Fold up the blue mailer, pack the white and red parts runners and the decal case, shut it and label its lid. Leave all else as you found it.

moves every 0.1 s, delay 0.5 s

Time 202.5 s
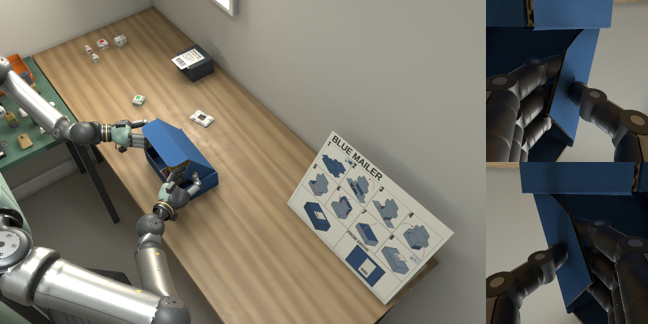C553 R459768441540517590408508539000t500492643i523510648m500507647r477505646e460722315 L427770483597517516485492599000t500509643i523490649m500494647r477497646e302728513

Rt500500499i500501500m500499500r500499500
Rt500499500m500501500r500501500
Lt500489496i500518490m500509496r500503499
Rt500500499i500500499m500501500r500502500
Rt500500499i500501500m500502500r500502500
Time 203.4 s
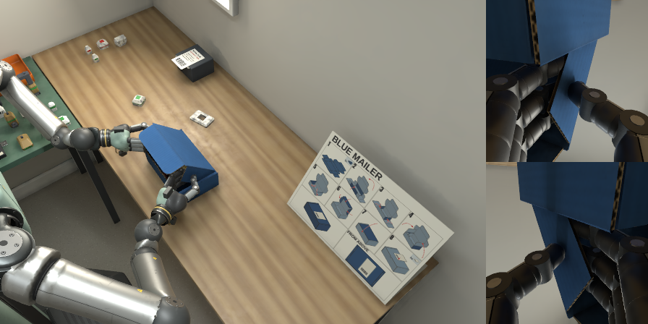C553 R458771440541514590409509540002t500489644i523512649m500508647r477505646e459725316 L426772482598514517484490598000t500509644i523491648m500494647r477497645e302731512

Rt500489501i500502500
Rt500492501r500503500
R494499495t500497501i500502500m500504500r500505500e501498500
R485497486t500502500r500504500
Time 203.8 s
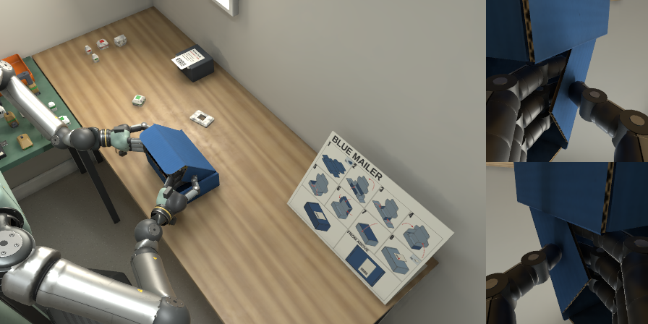C553 R458771440540515590409510539010t500485644i523515648m500512647r477510646e459725316 L426772482598514517485490598000t500510644i523492648m500494647r477496646e302731512

R481495480500499500500t500501500i500505500m500505500r500505500
R483496479499498501500t500502500r500504500e492502477
R493495478496493503500t500498500i500505500m500505500r500505500e491484463
R508493475492487506500t500497500i500504500m500504500r500505500e490457450
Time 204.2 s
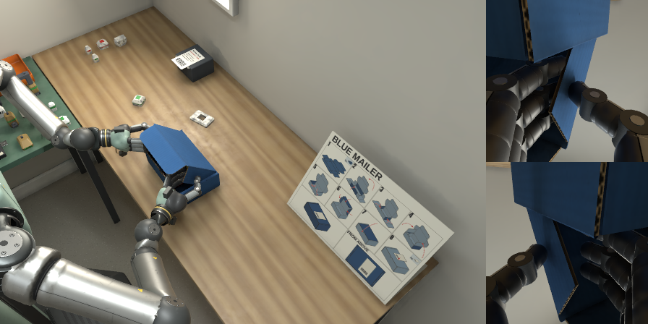C553 R458771440540515590408510539030t500472645i523521647m500520647r477519647e459725316 L427772482598514517485490598000t500510644i523492648m500494647r477496646e302731512

R518493472489483509500t500498500i500502500m500502500r500502500 Li500517491r500503499
R521495475488483511500t500496500i500504500m500504500r500504500
R523497483488485515500t500498500i500502500m500502500r500502500
R525500500490489522500t500495500i500505500m500505500r500505500
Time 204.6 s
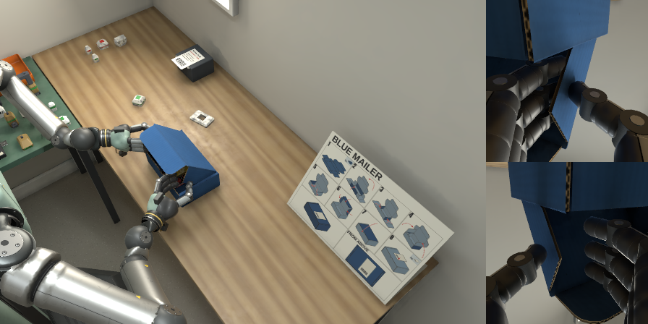C553 R451770433539516591408509537034t500472645i523524647m500524647r477524647e457725310 L427772482598514517485490598000t500510644i523492648m500494647r477496646e302731512

R527502515490492528500t500498500i500502500m500502500r500501500
R527503524490494531500t500496500i500504500m500504500r500504500
R526503525491496531500t500498500i500502500m500502500r500502500e524495546
R525504526491496531500t500495500i500505500m500505500r500505500
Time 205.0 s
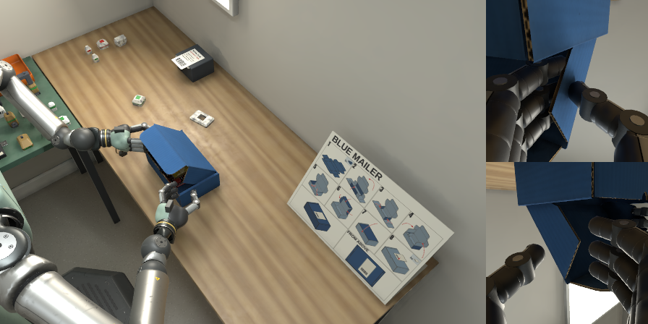C553 R456768423516531594401503516040t500470645i523528647m500528647r477528647e451708289 L427772482598514516485490598000t500510644i523492648m500494647r477496646e302731512

R525504526491496530500t500498500i500502500m500502500r500502500
R524505526491497530500t500495500i500504500m500504500r500504500
R524505526492497530500t500498500i500501500m500501500r500501500
R520505525493497527500t500495500i500505500m500505500r500505500
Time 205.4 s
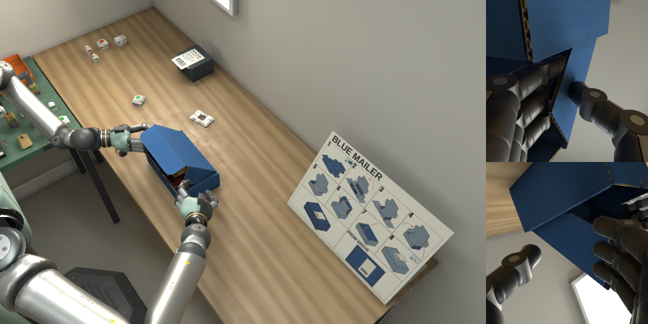C553 R466769427488544589406466504047t500467645i523532647m500532647r477531647e455704296 L427772481598514516485490598000t500510644i523492648m500494647r477496646e302731512

R513504525494497523500t500498500i500502500m500502500r500502500
R498502526496499513500t500495500i500505500m500505500r500505500
R486501528499500505500t500493500i500507500m500507500r500507500
R480499528t500490500i500510500m500510500r500510500 Lt500490497i500518491r500502500
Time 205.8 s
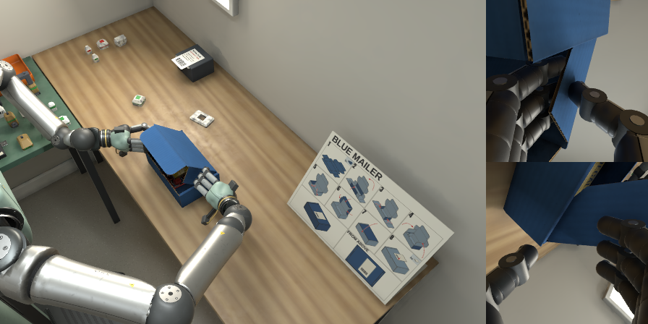C553 R477771438462544582431428506053t500464645i523535647m500535647r477535647e464705318 L427772481598514516485490598000t500510644i523492648m500494647r477496646e303731512

R478499527t500499500i500501500m500501500r500501500
R480499525t500498500i500501500m500501500r500501500
R483501518502499497500t500498500i500502500m500502500r500502500
R486503506505497493500t500496500
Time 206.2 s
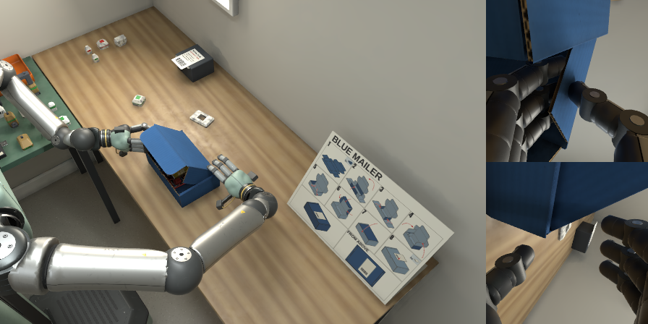C553 R482773449445535576458410511060t500460645i523538647m500538647r477538647e465714339 L427772482598514516485490598000t500509644i523492648m500494647r477496646e302731512

R491503496506496491500
R497501494504498494500
R499500497
hold
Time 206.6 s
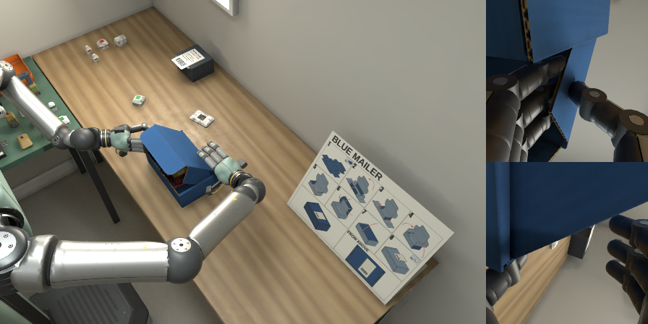C553 R474773461445534576459409511071t500455645i523544647m500544647r477544647e464716346 L427772481598514516485490598000t500509644i523492648m500494647r477496647e302731512

R498500499
hold
hold
Lt500494498i500512494m500506497r500502499
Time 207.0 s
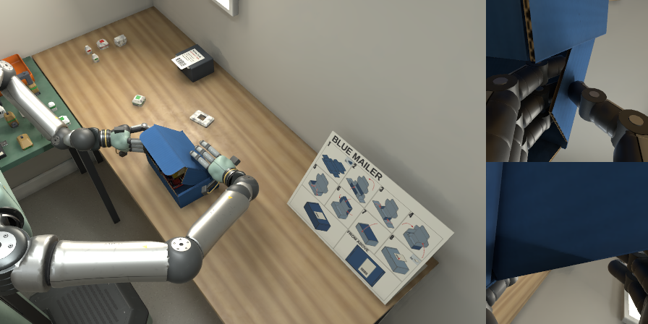C553 R470774463445535576450414503077t500452645i523548647m500547647r477547647e464716345 L427772481598514516485490598000t500509644i523492648m500494647r477495647e302731512

Ri500498500 Lt500499500i500503499m500502500r500501500
Lt500501500i500499500m500499500r500499500
hold
Lt500501500i500500499r500499500
Lt500501500i500500499m500499500r500498500
Lt500504500i500497500m500496500r500496500
Ri500497500 Lt500509500i500492499m500491499r500490500
Lt500514500i500489498m500489499r500487499
Lm500490499r500488499
Lt500506500i500495499
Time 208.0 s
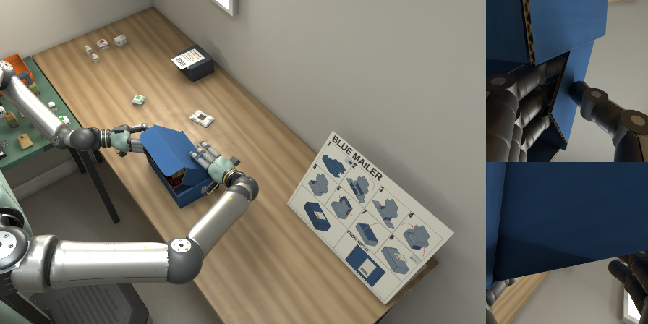C553 R470774462445534576450413503078t500451645i523548647m500547647r477547647e464716345 L427772481598515516485490598001t500511644i523489648m500492647r477494647e302731512

Lt500501500m500497500r500496500
L496499497
L486498491
L477497486
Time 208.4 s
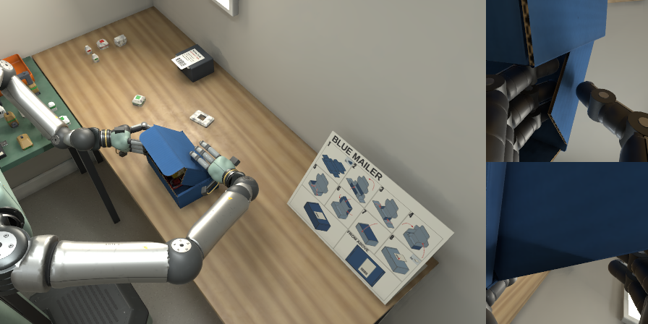C553 R470774462445534576450413503078t500451645i523548647m500547647r477547647e464716345 L427772481598515516485490598018t500520645i523482647m500484647r477485647e302731512

Ri500496500 L474495485501501500500
L475494487504503502500e484492501
L477491492510508506500
L480487496515513509500
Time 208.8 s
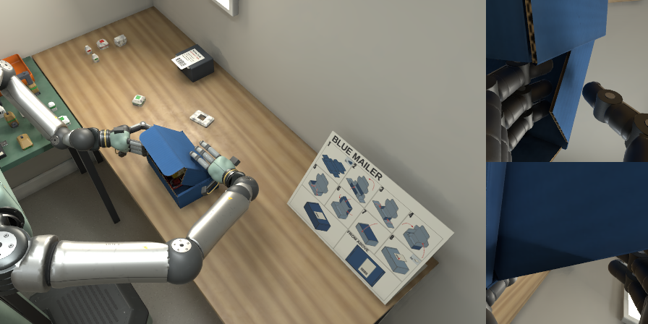C553 R470774462445534576450413503078t500451645i523548647m500547647r477547647e464716345 L426772481598515516486490598026t500523645i523479646m500479646r477479646e302731512

L481484498519517512500
L482484499520518513500
L483484499520518514500
L488486495519517514500t500502500i500498500m500497500r500498500
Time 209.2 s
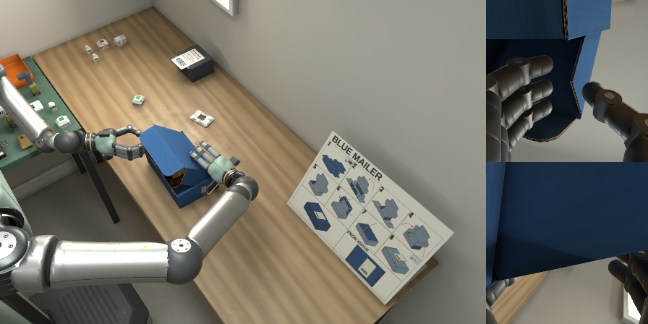C553 R470774462445534576450413503078t500451645i523548647m500547647r477547647e464716345 L415770475598517513490485598026t500523645i523479646m500479646r477479646e295730512

L500487486517515512500
L511489477514513510500t500503500i500497500m500497500r500497500
L518491472512511509500t500504500i500496500m500496500r500496500
L522490469512510508500t500503500i500497500m500498500r500497500e556484516
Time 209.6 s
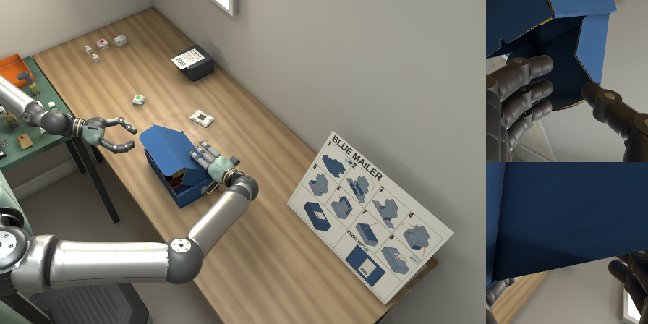C553 R469774462445534576450413503078t500451645i523548647m500547647r477547647e464716345 L407764474595532496517459590026t500523645i523479646m500479646r477479646e279713513

L523490466512510508500t500505500i500495500m500495500r500495500e566479514
L522491468511509508500t500502500i500498500m500498500r500498500e568474507
L520491469510509507500t500505500i500495500m500495500r500495500
L517491473509508506500
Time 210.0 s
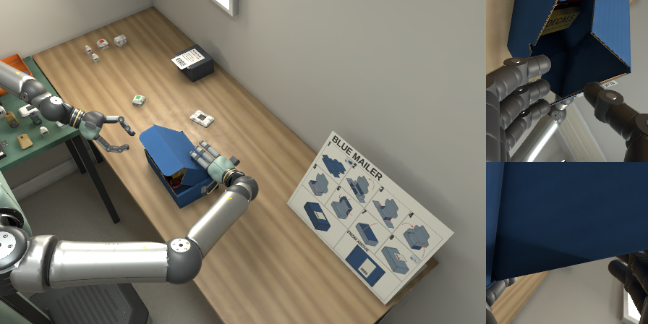C553 R469774462445534576450413503078t500451645i523547646m500547647r477547647e464716345 L408759467586549487542444571030t500525645i523477646m500477646r477477646e279705514

L509495485506504504500
L502498495t500502500
Ri500496500
hold
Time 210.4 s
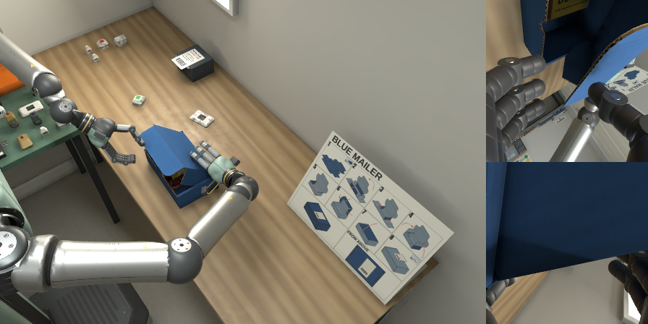C553 R470775463445534576450413503078t500451645i523547646m500547647r477547647e464716345 L417756453578560484558439554038t500529645i523473646m500473647r477473647e305697518

hold
hold
L500500500
Ri500497500 L500501500
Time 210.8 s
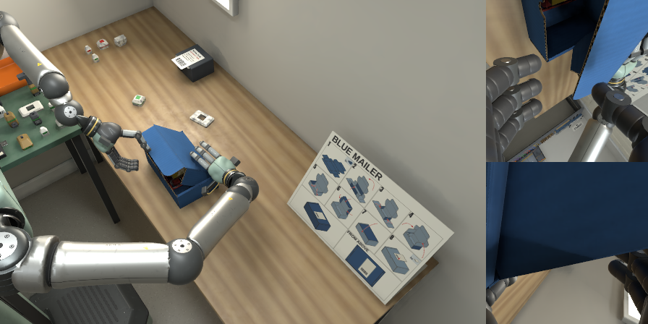C553 R470775462445534576450413503078t500451645i523547647m500547647r477547647e464716345 L421754448575565484564438546044t500532645i523469646m500470647r477469647e321690517

hold
hold
R498500496502500498500 L502509496500501500500
R498500492503500496500 L505519493500502500500
R499501490503500495500 L506523491500503500500
